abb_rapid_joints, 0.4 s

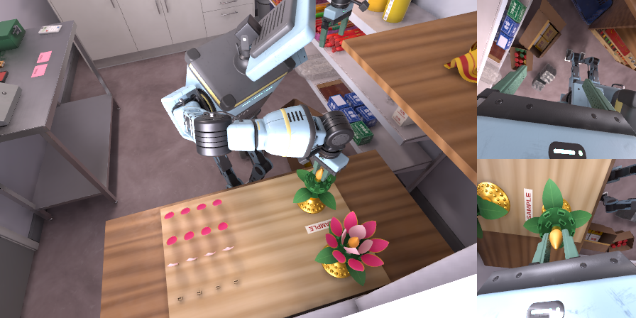R joints 150 16 -112 79 -57 85 150, 542 -77 193, 0 0 -100, -100 8 0, 24. L joints 64 130 10 124 148 -107 33, 212 363 341, 0 0 -100, 0 -100 0, 110. Torso joints 393. Base. Camera 737 -523 890, -49 34 -81, 65 76 -7
T_ROB_R: MoveAbsJ [150.3,16.0,-112.4,79.5,-57.1,85.0,150.0], vmax, fine, tool0;
T_ROB_R: g_MoveTo 23.7;
T_ROB_L: MoveAbsJ [63.8,129.5,10.2,123.8,147.8,-106.6,33.1], vmax, fine, tool0;
T_ROB_L: g_MoveTo 110.0;
Set_torso [393.5];
Set_base [0.0,0.0,0.0];

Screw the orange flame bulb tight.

T_ROB_R: MoveAbsJ [150.6,16.1,-112.5,79.8,-57.0,84.8,151.3], vmax, fine, tool0;
T_ROB_R: g_MoveTo 20.3;
